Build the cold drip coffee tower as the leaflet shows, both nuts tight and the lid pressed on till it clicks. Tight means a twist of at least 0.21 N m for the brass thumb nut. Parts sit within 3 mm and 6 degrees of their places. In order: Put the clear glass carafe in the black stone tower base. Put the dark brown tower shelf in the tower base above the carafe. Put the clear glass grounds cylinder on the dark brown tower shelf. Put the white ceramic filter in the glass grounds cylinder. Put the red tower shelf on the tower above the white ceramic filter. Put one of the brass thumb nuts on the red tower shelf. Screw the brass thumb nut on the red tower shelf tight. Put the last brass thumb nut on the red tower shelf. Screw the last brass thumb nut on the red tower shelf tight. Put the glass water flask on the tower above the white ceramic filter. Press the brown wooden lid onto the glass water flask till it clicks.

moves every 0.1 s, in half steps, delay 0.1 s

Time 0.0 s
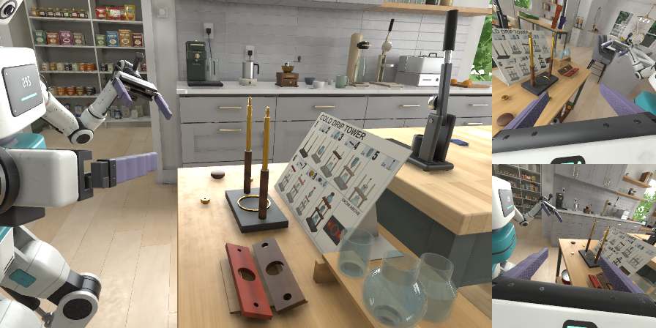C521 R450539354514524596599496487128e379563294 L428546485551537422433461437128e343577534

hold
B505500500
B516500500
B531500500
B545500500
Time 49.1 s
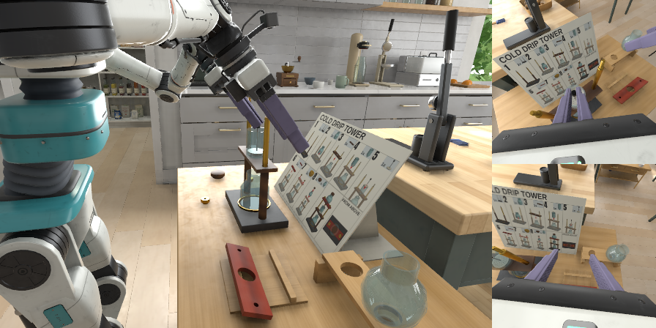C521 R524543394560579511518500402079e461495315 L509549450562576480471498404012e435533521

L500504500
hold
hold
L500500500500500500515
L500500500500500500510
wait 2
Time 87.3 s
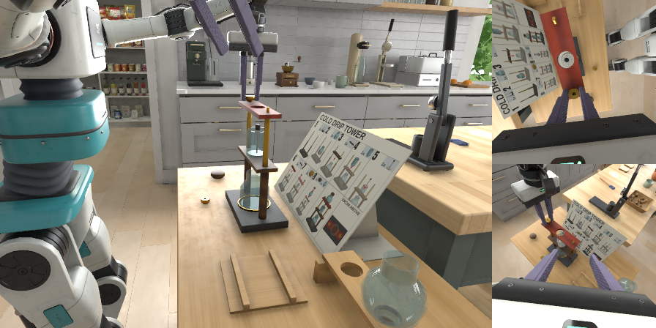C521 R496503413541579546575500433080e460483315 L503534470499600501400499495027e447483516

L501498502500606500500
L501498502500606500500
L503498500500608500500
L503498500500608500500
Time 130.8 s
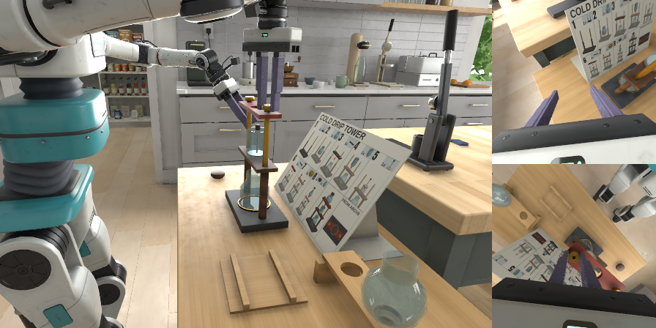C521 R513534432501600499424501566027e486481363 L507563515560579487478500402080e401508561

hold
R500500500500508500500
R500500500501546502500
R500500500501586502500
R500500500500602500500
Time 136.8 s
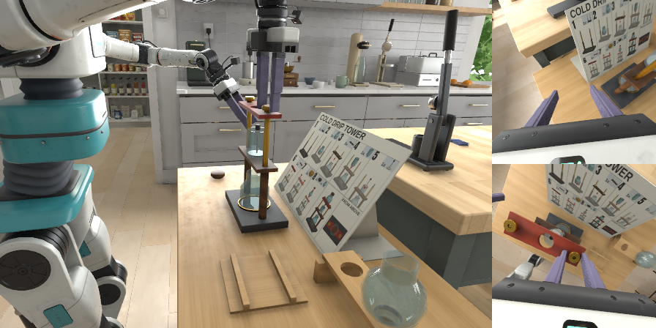C521 R513534432500600500564500423037e484475362 L507563515560579487478500402080e401508561

R500500500500394500500e501504502
R500500500500394500500
R500500500500394500500
R500502500500394500500
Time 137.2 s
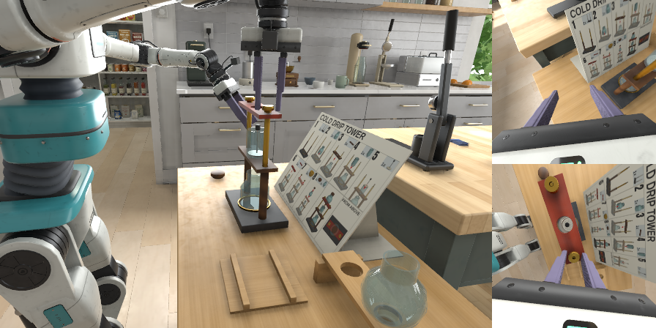C521 R513534432500600500600500493037e485477363 L507563515560579487478500402080e401508561

R500500500500392500500
R500500500500392500500
R500500500500394500500
R500500500500394500500
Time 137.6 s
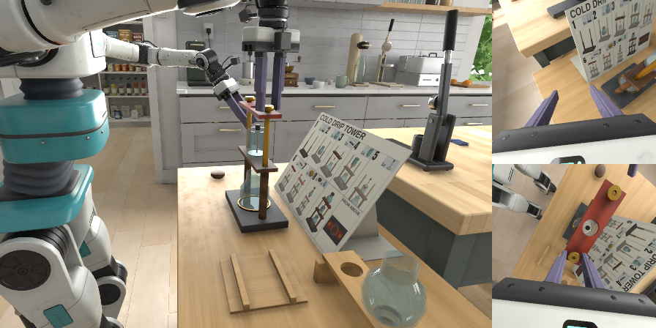C521 R513534432500600500574500568037e485479363 L507563515560579487478500402080e401508561

R500502500500392500500e501504502
R500500500500392500500
R500500500500394500500
R500500500500394500500
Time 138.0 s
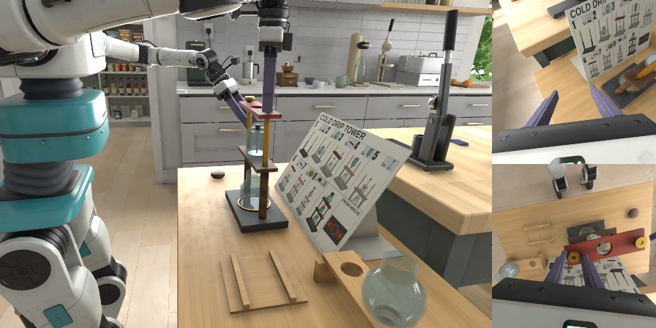C521 R513534432499600500502500600037e486481363 L507563515560579487478500402080e401508561

R500500500499394498500
R500500500499394498500
R500502500500416500500
R500500500500460500500
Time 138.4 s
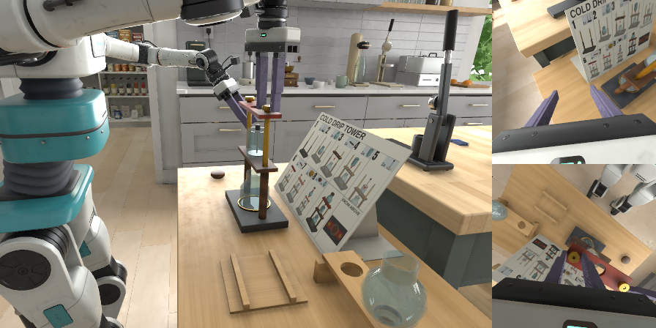C521 R513534432500600499431501572037e486482364 L507563515560579487478500402080e401508561

hold
R500498500500500500500
R500500500500500500480
hold
hold
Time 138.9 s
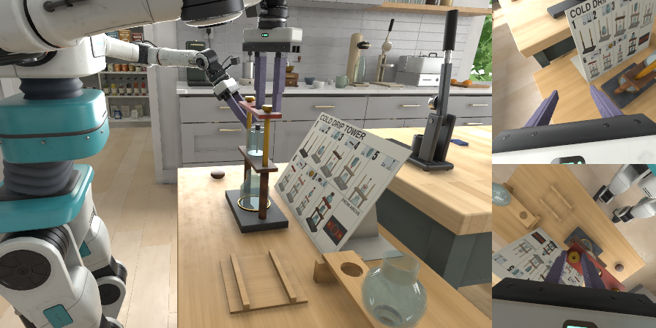C521 R513534432500600500424500565037e486483363 L507563515560579487478500402080e401508561

hold
hold
hold
R500500500500524500500
R500500500500568500500e498488501
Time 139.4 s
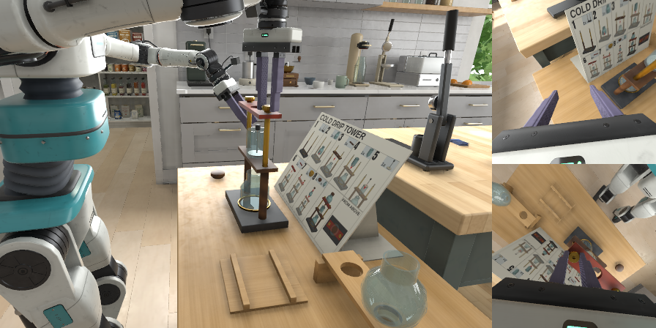C521 R513534432500600500424500565026e486483363 L507563515560579487478500402080e401508561

R500500500500596500500
R500500500500606500500
R500500500500606500500
R500500500500606500500
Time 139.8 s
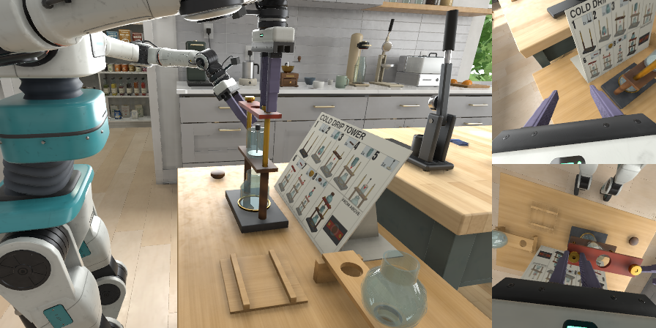C521 R513534432500600500477500597026e486481363 L507563515560579487478500402080e401508561

R500500500500608500500
R500500500500608500500
R498500501500606500500e496488495
R498500501500606500500
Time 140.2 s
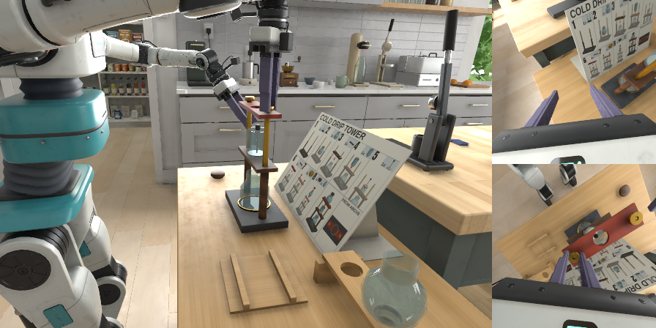C521 R513534432500600500555500584026e485480363 L507563515560579487478500402080e401508561

R498500501500606500500
R498500501500606500500
R501500502500606500500
R501500502500608500500
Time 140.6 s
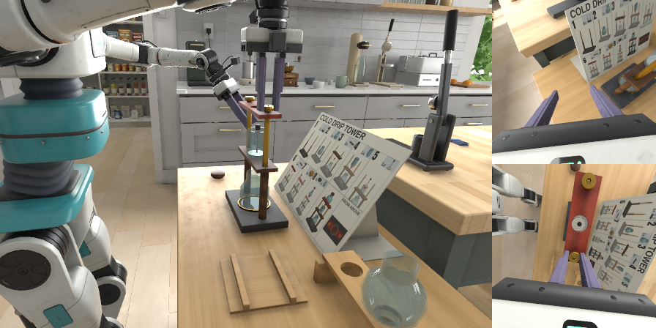C521 R513535432500600500598500519026e485478363 L507563515560579487478500402080e401508561

R501500502500608500500
R501498502502606499500e496484498
R501498502502606499500
R501498502500608500500
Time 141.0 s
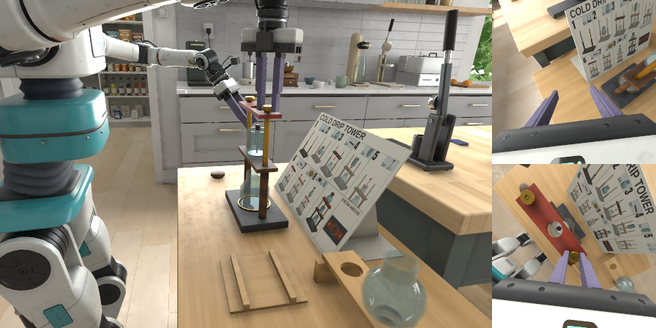C521 R513535432500600500581500442026e484476362 L507563515560579487478500402080e401508561

R501498502500608500500
R501498502502606499500
R501498502502606499500
R501498502500606500500e494484500
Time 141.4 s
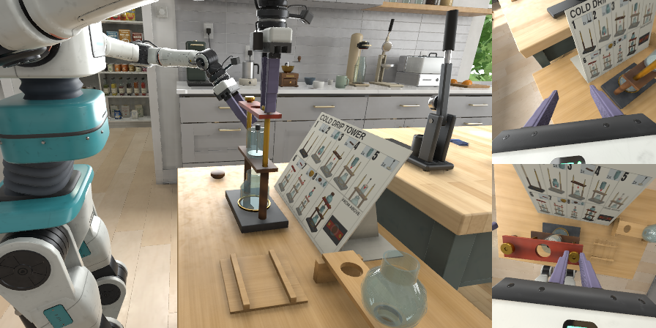C521 R513535432500600500514500401026e484474362 L507563515560579487478500402080e401508561

R501498502500608500500
R501498502500608500500
R501498502500606500500
R501498502500606500500
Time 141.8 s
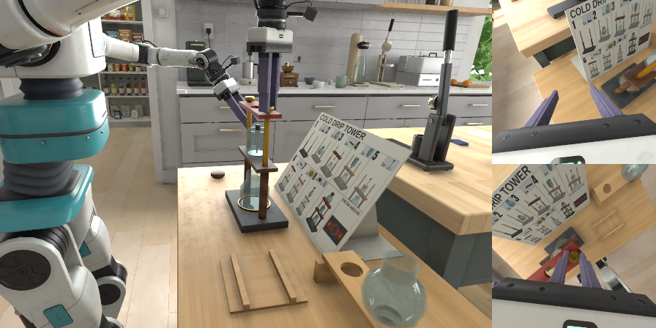C521 R513535432500600500438500422026e483471363 L507563515560579487478500402080e401508561

R500498500500606500500
R500498500500606500500e493480504
R500498500500584500500
R500498500500540500500
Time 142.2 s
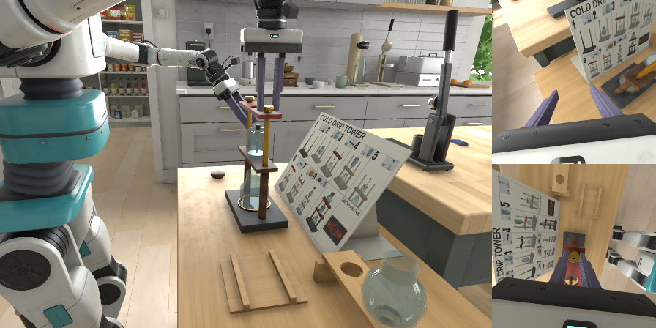C521 R513535432500600500400500490026e482468363 L507563515560579487478500402080e401508561

R500498500500510500500
hold
hold
R500498500500500500514
R500498500500500500511
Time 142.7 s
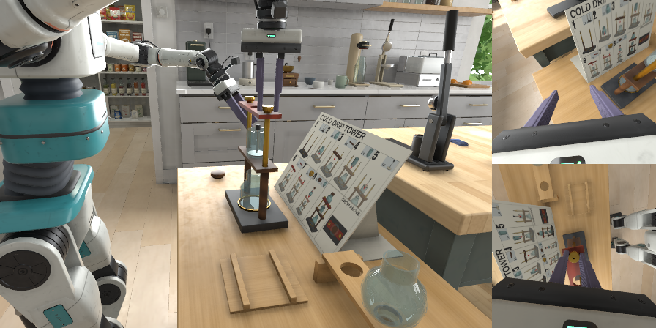C521 R513535432500600500400500508026e481467363 L507563515560579487478500402080e401508561

hold
hold
R500500500500474500500
R500500500500432500500
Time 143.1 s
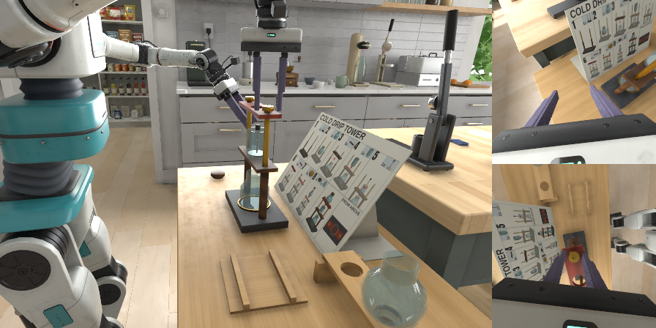C521 R513534432500600500400500508037e481467363 L507563515560579487478500402080e401508561

R500502500500404500500
R500502500500394500500
R500502500499394498500
R500500500500394500500
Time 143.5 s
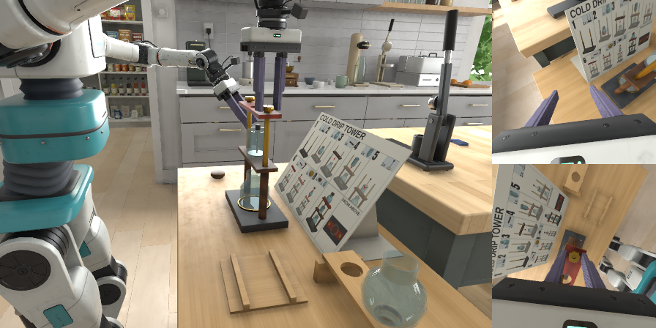C521 R513535432500600500415500447037e482470363 L507563515560579487478500402080e401508561

R500500500500394500500
R500500500500394500500
R500500500500392500500e502506499
R500500500500392500500
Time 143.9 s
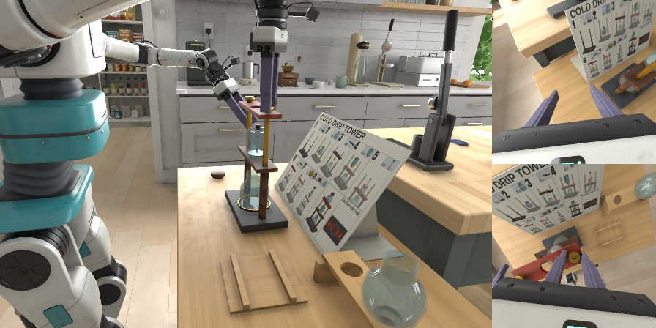C521 R513535432500600500489500401037e484473363 L507563515560579487478500402080e401508561

R500500500500394500500
R500500500500394500500
R500500500502394499500
R500500500500394500500
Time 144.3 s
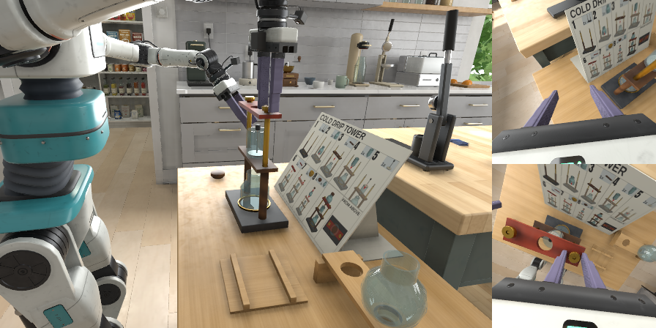C521 R513534432500600500556500417037e484475363 L507563515560579487478500402080e401508561

R500500500500394500500
R500502500500394500500
R499502498500394500500e501502502
R500500500500392500500
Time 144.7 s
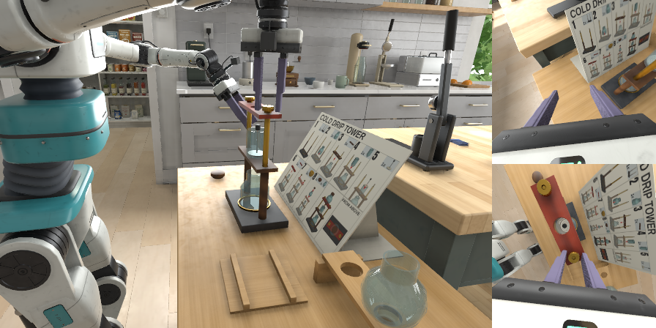C521 R513535432500600500599500483037e485478363 L507563515560579487478500402080e401508561

R500498500500392500500
R500500500500394500500
R500502500500394500500
R500500500500394500500
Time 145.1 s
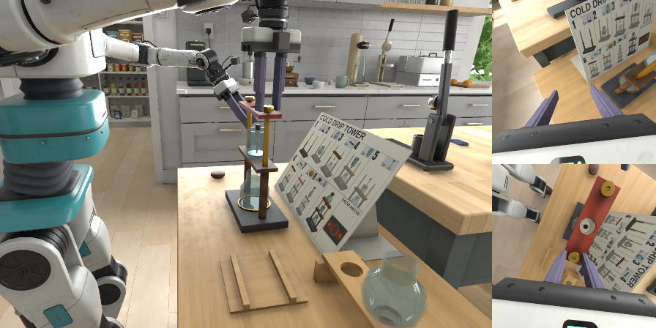C521 R513535432499600500580500560037e485479363 L507563515560579487478500402080e401508561

R500500500500394500500
R500500500500394500500
R500500500500392500500
R500500500499392498500
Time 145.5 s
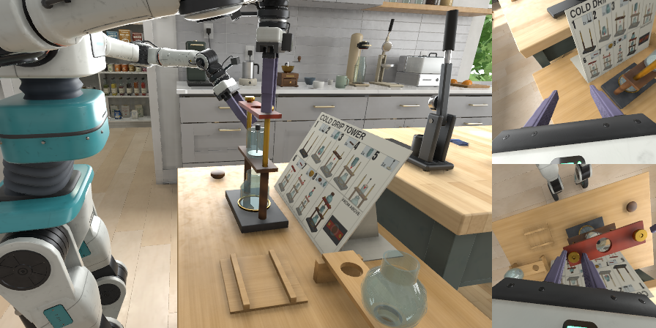C521 R513535432499600500512500599037e486481363 L507563515560579487478500402080e401508561

R500500500499394498500e500502500
R500502500500394500500
R500502500500418500500
R500500500500460500500
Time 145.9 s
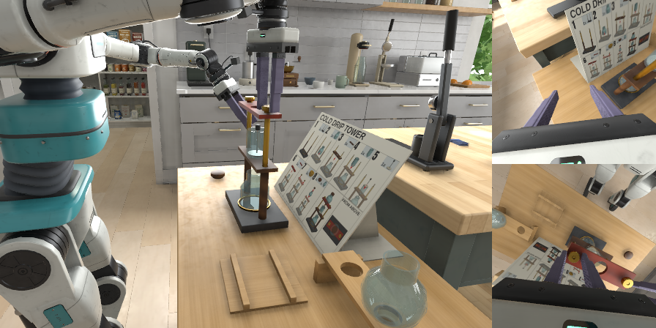C521 R513535432500600500436500577037e486482363 L507563515560579487478500402080e401508561

R500498500
hold
R500500500500502500480
hold
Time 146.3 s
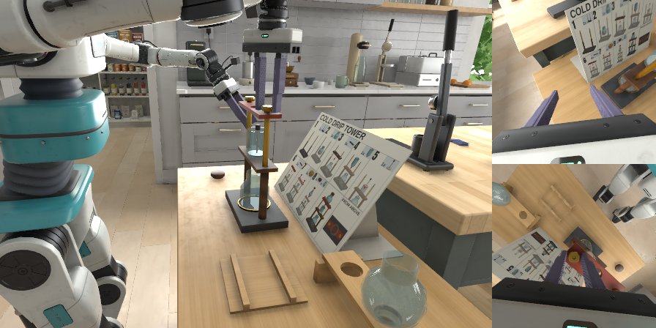C521 R513535432500600500424500565037e486483363 L507563515560579487478500402080e401508561

hold
hold
hold
hold
R500500500500524500500
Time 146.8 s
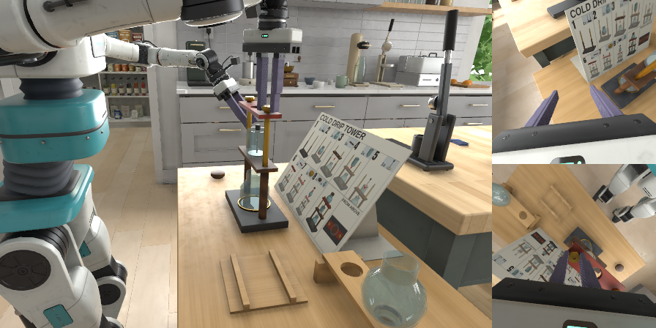C521 R513535432500600500424500565026e486483363 L507563515560579487478500402080e401508561

R500500500500564500500
R500500500500592500500
R500500500500602500500e498488501
R500500500500604500500
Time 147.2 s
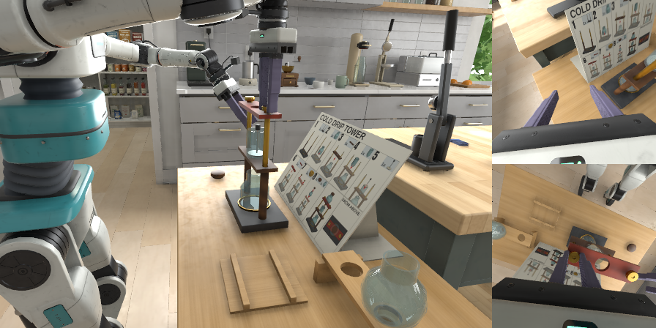C521 R513535432500600500465500594026e486482363 L507563515560579487478500402080e401508561

R500500500500604500500
R500500500500604500500
R500500500500604500500
R500500500500604500500
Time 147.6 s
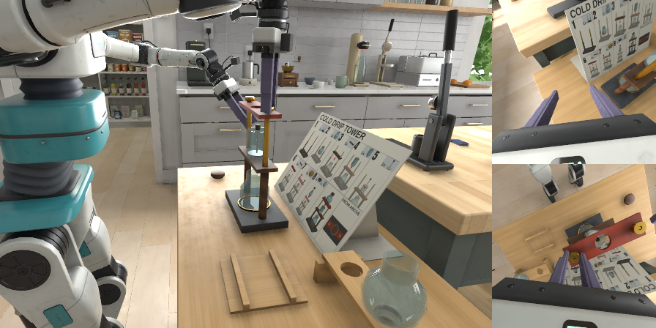C521 R513535432500600500542500591026e485480363 L507563515560579487478500402080e401508561

R500500500500604500500
R500500500500604500500e497486500
R500500500500604500500
R500500500500602500500
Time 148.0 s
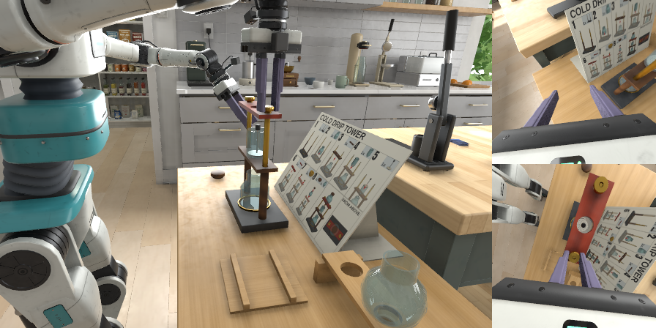C521 R513535432500600500594500534026e485479363 L507563515560579487478500402080e401508561

R500498500500602500500
R501498502500604500500
R501498502500604500500
R501498502500604500500
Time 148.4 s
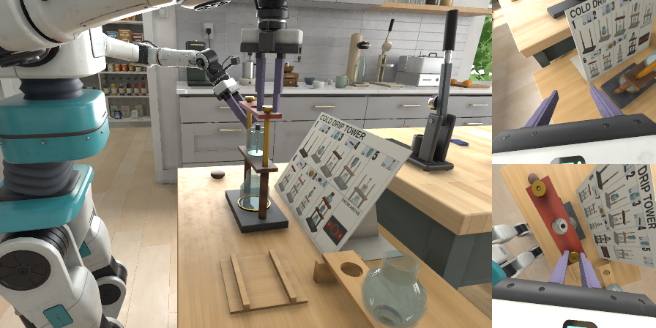C521 R513535432500600500591500458026e485477363 L507563515560579487478500402080e401508561

R501498502502604499500e496484498
R501498502502604499500
R501498502502604499500
R501498502500604500500
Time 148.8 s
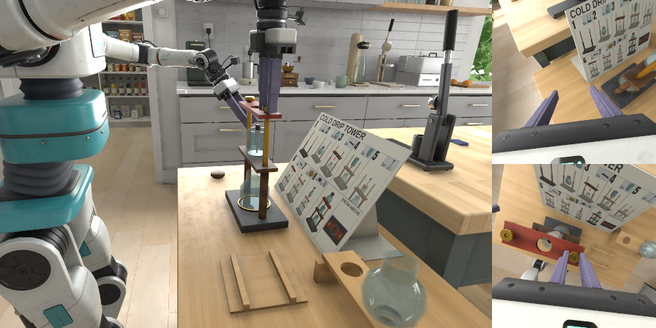C521 R513535432500600500534500406026e484475362 L507563515560579487478500402080e401508561

R501498502500604500500
R501498502500604500500
R501498502500606500500
R498498501500606500500e494482502
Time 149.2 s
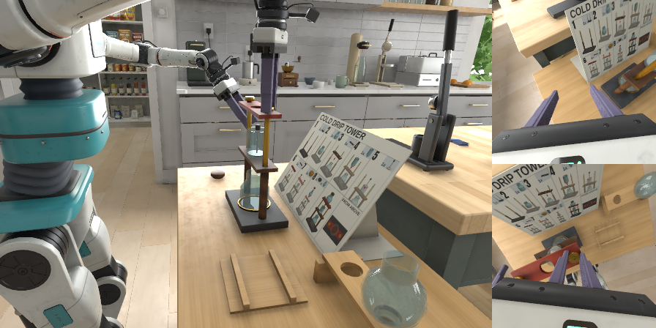C521 R513535432500600500459500409028e483473363 L507563515560579487478500402080e401508561

R498498501502606499500
R500498503502582499500
R501500502500540500500
hold
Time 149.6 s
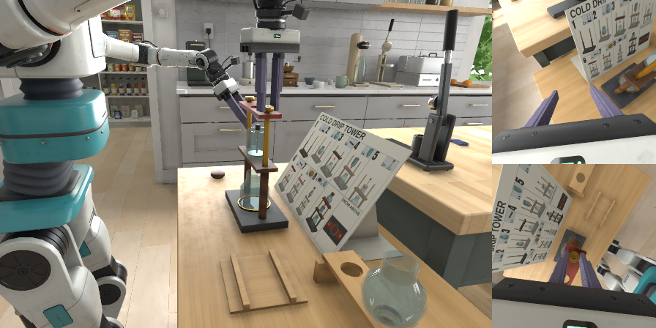C521 R513535432501600500412501452027e482470363 L507563515560579487478500402080e401508561

R500500500500502500500
hold
hold
R500500500500518500500
R500500500500536500500
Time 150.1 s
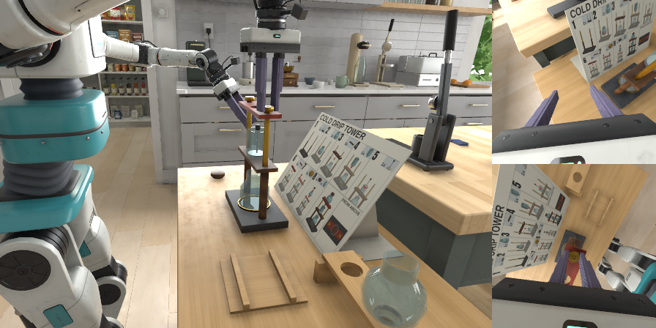C521 R513535432501600500411500454026e482470363 L507563515560579487478500402080e401508561

R502500499500528500500
R502500499
hold
hold
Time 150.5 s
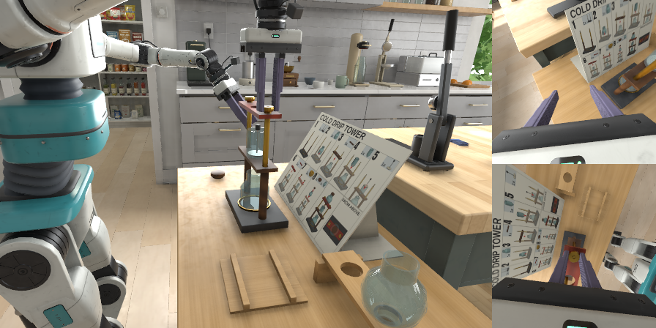C521 R513535432500600500405500469027e482469363 L507563515560579487478500402080e401508561

hold
R502500499500504500515
hold
R502500499500502500500
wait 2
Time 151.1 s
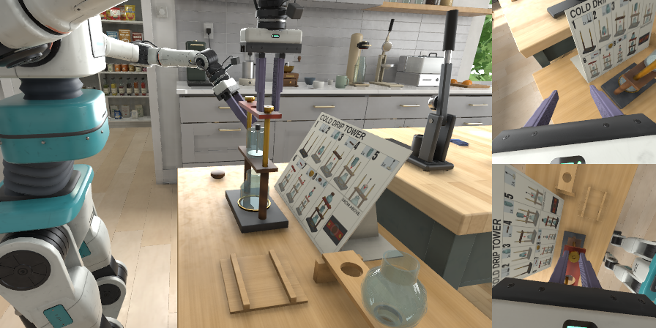C521 R513535432500600500405500469027e482469363 L507563515560579486478500402080e401508561

hold
R498500501500492500500
R498500501500454500500
R498500501500414500500
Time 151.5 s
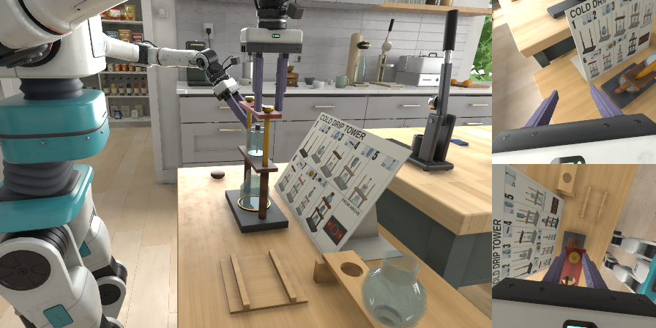C521 R513535432500600500405500468042e482469363 L507563515560579487478500402080e401508561

R500500500500394500500
R500500500500390500500
R500500500500390500500
R500500500500390500500e502506499
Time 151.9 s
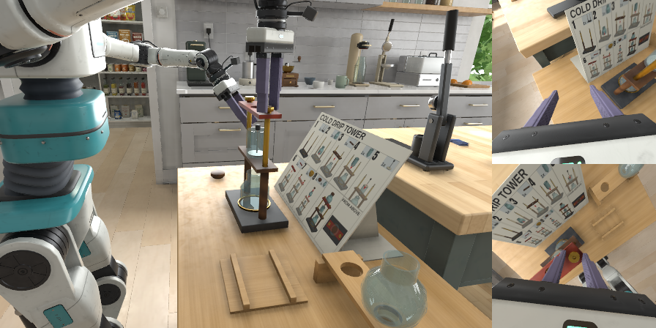C521 R513535432500600500451500413042e483472363 L507563515560579487478500402080e401508561

R500500500500392500500
R500500500500398500500
R500500500500436500500
hold
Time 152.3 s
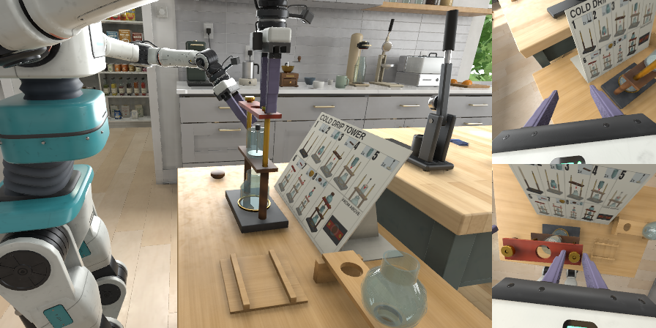C521 R513535432500600500529500404042e484474363 L507563515560579487478500402080e401508561

hold
R500502500500500500500
hold
R502496499
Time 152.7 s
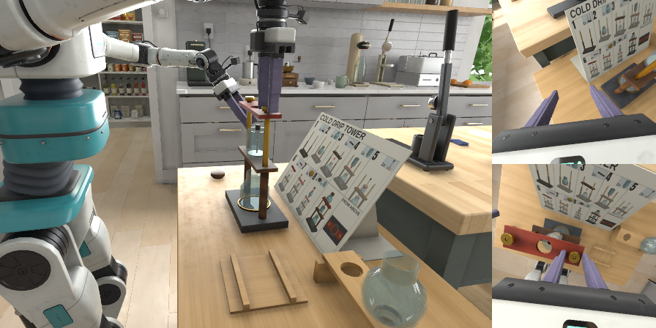C521 R513535432500600500538500408042e484475362 L507563515560579487478500402080e401508561

R502474496502500499500
R504452489503498497508
R515458456505496493500
R527476421508494488516
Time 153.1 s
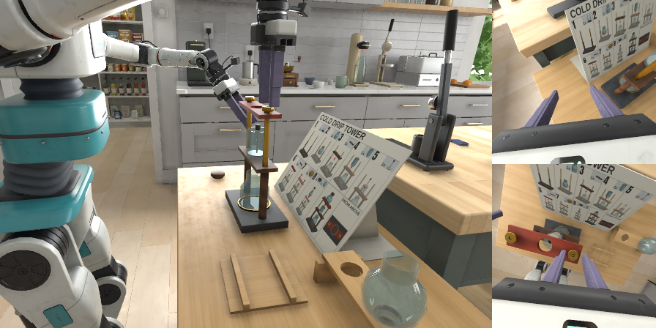C521 R513529431501600501539501408042e483473361 L507563515560579486478500402080e401508561

R535498402508492485500
R536512401508490485515
R536524404508490485500
R536528404508492485506e456530409
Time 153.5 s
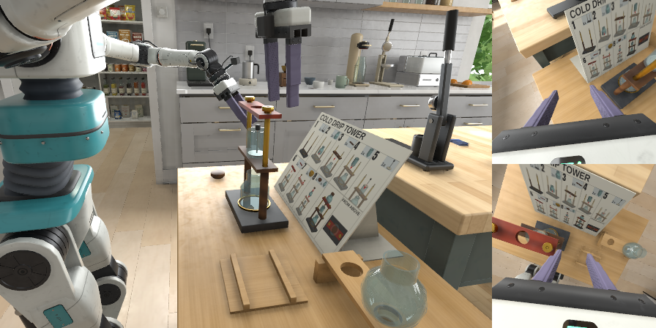C521 R520528412511599508545502411063e478475341 L507563515560579486478500402080e401508561

R537532405508492485500e451532415
R536536406508492485505e448534424
R535540409510492487500
R537540411510490487504
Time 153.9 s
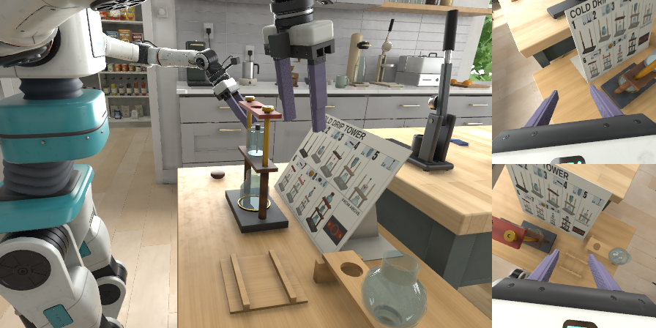C521 R528535391522596516551503414074e467483322 L507563515560579486478500402080e401508561

R537542411508490485500
R537544411508492485500
R537546411508492485500
R538548415508492485500
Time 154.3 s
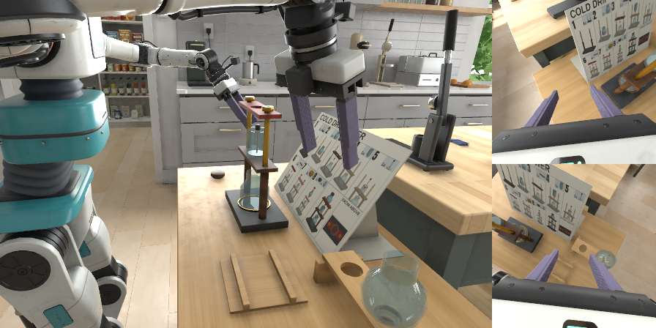C521 R536544371530592525557503418078e455491310 L507563515560579486478500402080e401508561

R539552417510492484500
R538554418510492484500
R539556422508492485500
R540556429508492485500
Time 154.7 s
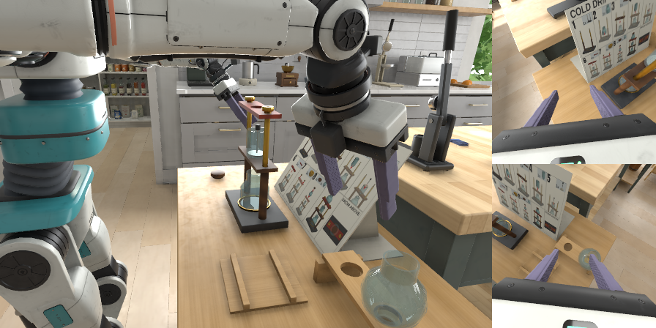C521 R545555353538586534563502422078e447495305 L507563515560579486478500402080e401508561

R534548447507494486500
R525536465502496490500
R514520485500496494500
hold
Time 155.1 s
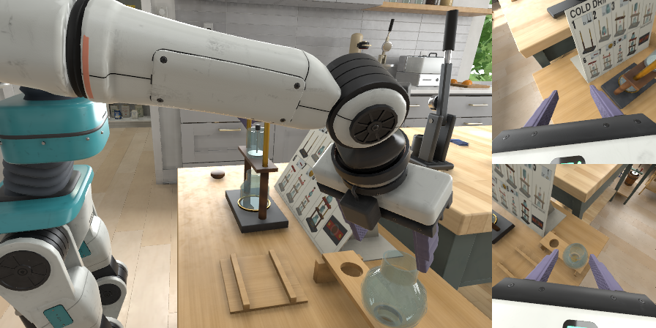C521 R552566340544580540567500426078e449498306 L507563515560579487478500402080e401508561

hold
hold
R510516505
R519530513e526502515
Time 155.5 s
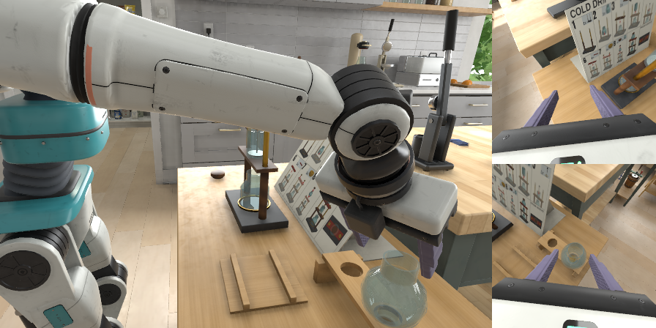C521 R552567341545580540567500426078e449498306 L507563515560579487478500402080e401508561

R521536519e528502518
R521532516
R516528513
R511522509
